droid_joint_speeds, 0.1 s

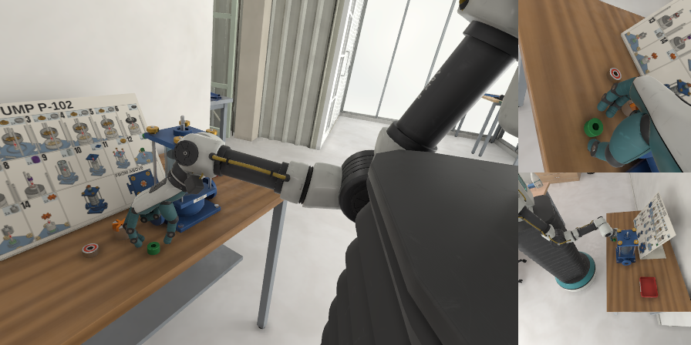R joints 12 8 84 26 -63 -26, 503 -236 33, -2 4 -100, 92 38 0, 40, tips 15 19 124, 24 75 125, 6 74 124, -10 42 59, -22 40 54. Torso joints 426. Base. Camera 218 204 435, 15 -90 -42, -97 -21 10

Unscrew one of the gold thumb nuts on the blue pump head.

[-0.13, -0.01, 0.71, -0.34, -0.43, 0.66, 0.56, 0.000, 0.000, 0.000, 0.000, 0.000, 0.000, 0.000, 0.000, 0.000, 0.000, -0.018, 0.019, 0.004, -0.019, 0.016, 0.000, 0.000, 0.000, 0.00]
